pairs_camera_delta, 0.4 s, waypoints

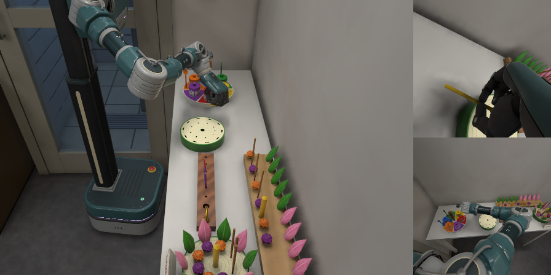R 38 -122 1325, -9 86 51, 90 29 -33, 0, tips 18 36 107, 19 52 108, 6 44 66, -10 41 59, -21 40 54. Base. Camera 841, 2 -77 -64

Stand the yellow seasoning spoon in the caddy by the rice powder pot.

position x=-8 y=+7 z=-29 rotation rx=-12.8 ry=-13.6 rz=-14.9 thumb thumb_x=+0 thumb_y=+3 thumb_z=-2 index index_x=+1 index_y=-3 index_z=-2 middle middle_x=+0 middle_y=+0 middle_z=+1 ring ring_x=+0 ring_y=+0 ring_z=+0 little little_x=+0 little_y=-1 little_z=+0
